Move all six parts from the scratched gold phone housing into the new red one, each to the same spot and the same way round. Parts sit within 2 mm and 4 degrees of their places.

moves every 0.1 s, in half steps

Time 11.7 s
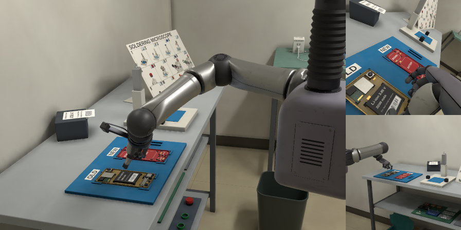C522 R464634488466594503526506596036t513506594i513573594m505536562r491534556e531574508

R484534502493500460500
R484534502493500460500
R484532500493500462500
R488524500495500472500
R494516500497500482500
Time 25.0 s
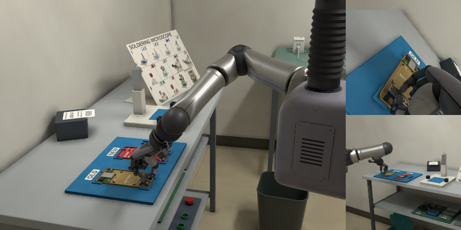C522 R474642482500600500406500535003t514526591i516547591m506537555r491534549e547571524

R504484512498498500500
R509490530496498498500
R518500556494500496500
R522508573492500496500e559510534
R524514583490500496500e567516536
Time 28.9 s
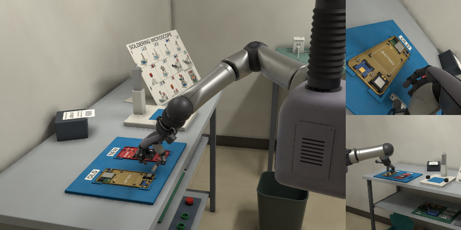C522 R479642497504600498405504530016t514519591i514559592m506536562r491534555e559571530

R484514438504494510500
R491520466
R498518486
R500514496
R502510498
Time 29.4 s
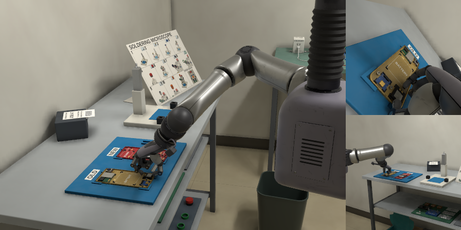C522 R477646490500600500404500527016t514519591i514559592m506536562r491534555e554574528

hold
hold
hold
Rt500504500i500496500
Rt500505500i500495500
R500500498i500495500
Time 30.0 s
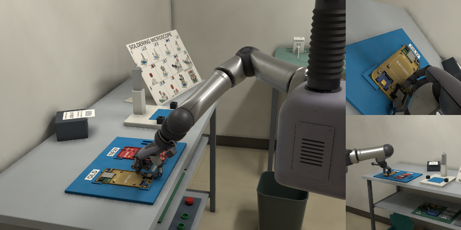C522 R477646490500600500404500527011t514522591i514556592m506536562r491534555e554574528

Ri500495500
Rt500500499i500498499
Rt500502498i501496498m500500498r500500498
R500500498m500500497
R500494498t501505499i501496499r500500498
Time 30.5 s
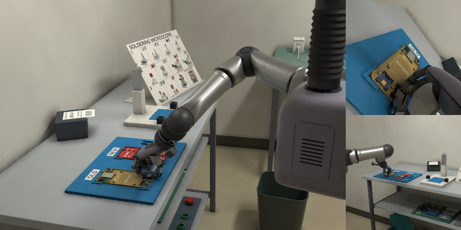C522 R477646490500600500404500527010t514522590i515555592m506536560r491534554e554574528

R500490498m500500497r500500498
R500484498r500500498
R500480498t500504498i500495498m500500497r500500498
R500478498
R500478500m500500498r500500498
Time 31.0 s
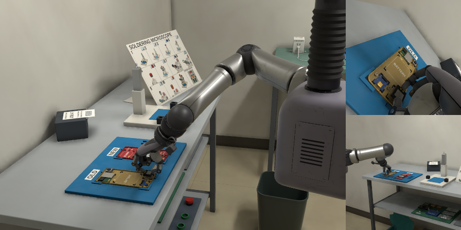C522 R477643490500600500404500527010t515522591i514554592m506537556r491534551e555572528

R504482516
R511488536
R522494565m500501499r500501499e549500521
R529496589502498498500e569504528
R533498603
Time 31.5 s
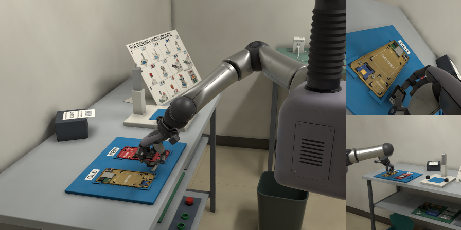C522 R480641500500600500404500527011t515522591i514554592m506537555r491535549e563571532

R533500607
R531502603502500500500
R529504597
R522506573
R515508550502500498500
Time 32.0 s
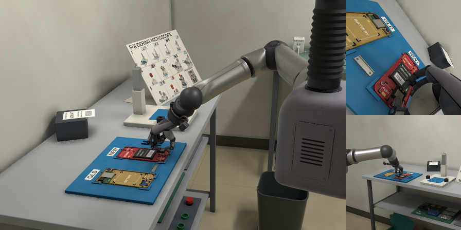C522 R486642523500600501404500527011t515522591i514554592m506537554r491535549e577572536

R509504524
hold
hold
R500500498
hold
hold
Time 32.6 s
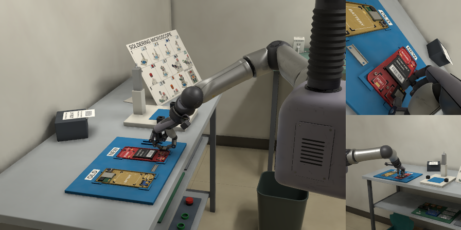C522 R487643526501600502404501526011t515522591i514554592m506537554r491535549e578572536

R498508498
R498514498502498502500
R498516498
R498512498500498502500
R500508498492500502500
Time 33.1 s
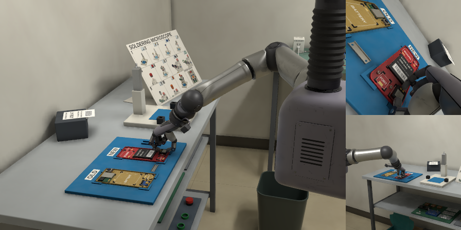C522 R487646526500600502403500525011t515522591i514554592m506537554r491535549e577573536

R500506498486500502500e508510502
R500504498488500502500
hold
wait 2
R502500498t500502499i501498499
Rt500501500i500499500
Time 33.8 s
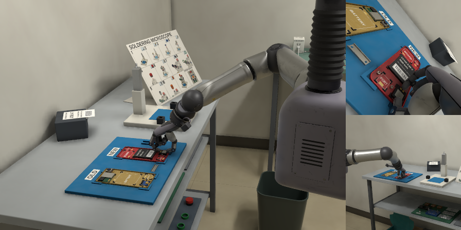C522 R487646526499600495403500526011t515522591i515554592m506537554r491535549e579574536

Rt500498500i500501500
R502496496i500502500
R502488496i500502500
R500478494
R496474484t500501500i500501500m500499503r500499503
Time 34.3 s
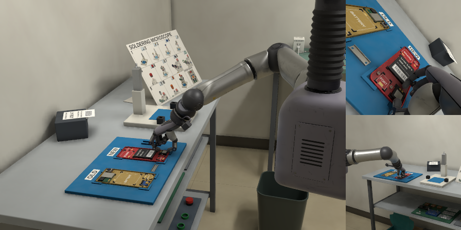C522 R487645526499600495403500525013t515521591i515556592m506537554r491535549e579573536

R491478468502500500500m500500505r500499504
R482484440m500500505r500499505
R476488415502502500500m500500505e458494493
R471492397504502500500r500500502e440496488
R469494389r500500501e432498484
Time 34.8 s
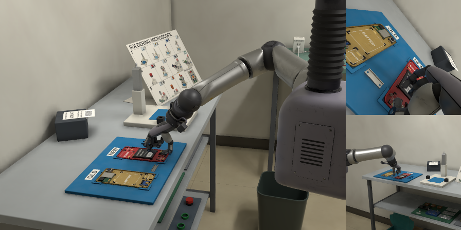C522 R484641512499600497404500526013t515521591i515557592m506537562r492534554e572572535

R469498387504500500500r500500501e421496476
R469502389e417498470
R469506391502502500500e415502464
R471508399502502500500e421504462
R478512423e437510468
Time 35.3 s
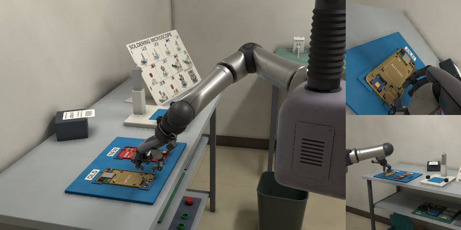C522 R477642488499600499404500527013t515522591i515557592m506537562r492534555e554571528

R487514448502500500500
R493516472
R498518488
R500516496
R500512500
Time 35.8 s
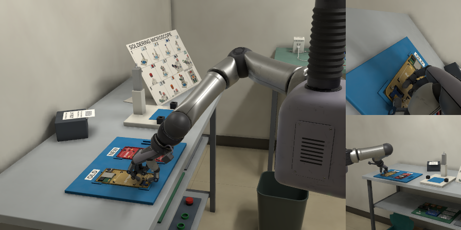C522 R475646481499600500404499527013t515522591i515557592m506537562r492534555e548574525

hold
hold
hold
hold
Rt500504500i500496500
Rt500505500i500495500
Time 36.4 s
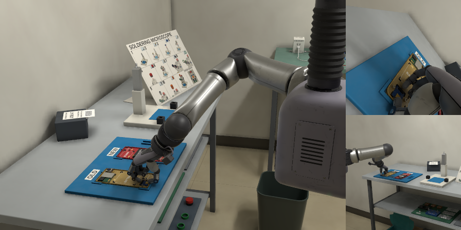C522 R475647481500600500404500527010t515523591i515555592m506537562r492534555e548574525

R500500498i500495500
Rt500501500i501495500
Rt500499499i501498499
Rt500502498i501496498m500500498r500500498
Rt500503498m500500497
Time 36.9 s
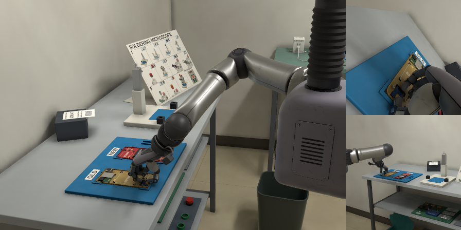C522 R475647481499600500404500527008t515524590i515552592m506537561r492534554e548574525

R502494498t500505498i500496498r500500497
R502490498m500500497
R500484498r500500498
R500480498t500504499m500500497r500500498
R500476498
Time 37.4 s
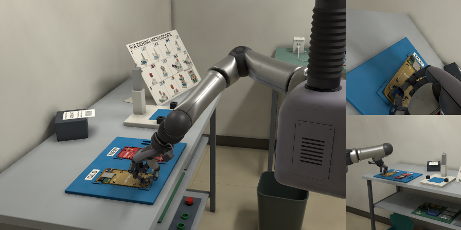C522 R475644481500600500404500527008t514524591i515552592m506537557r492534551e548573525

R500478500m500500497r500501498
R504482516
R511488536502500498500
R520494565e549498527
R528498587504498498500t501504498r500501499e567502534
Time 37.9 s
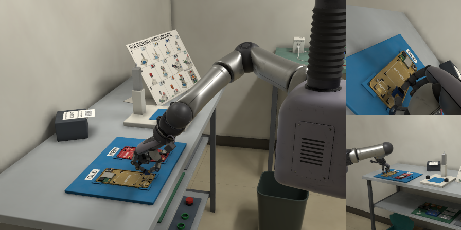C522 R477641489500600501404500527008t514524591i515552592m506537554r492535549e553570527

R533500603e575504534
R533500607504498500500e579504532
R531502605504500500500
R529506597504500498500
R522508573
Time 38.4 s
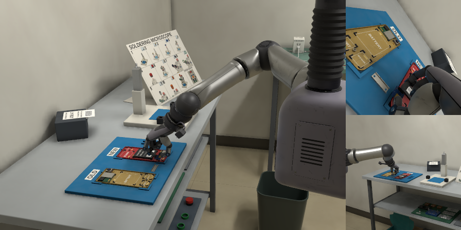C522 R484642513501600503403500526008t515524591i515552592m506537554r492536548e570571534

R515508548
R509506524502500500500
hold
hold
hold
R500506498498498498500
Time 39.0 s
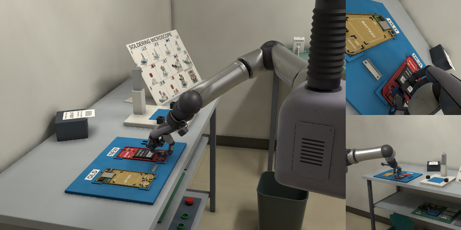C522 R485643518501600504403500526008t515524591i515552592m506537554r492536548e573572535

R498514498494498498500
R498516498
R500512498
R500508498492500500500
R500506498486500502500
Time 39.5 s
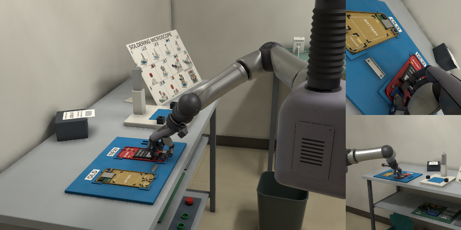C522 R485646518502600500403502525008t515524591i515552592m506537554r492536548e573573535

R500502498488500504500
hold
R500500498
R500500498
hold
hold
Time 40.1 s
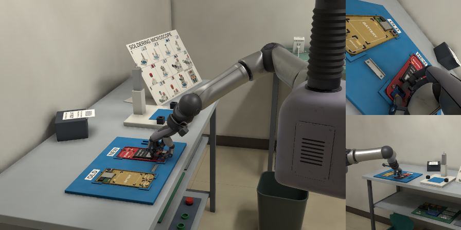C522 R485646517500600495403501525008t515524591i515552592m506537554r492536548e574573535

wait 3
Rt500504498i501497499
Rt500501499i500499499
R500498498t500499500i500501500
Rt500498500i500502500
Rt500497500i500503500
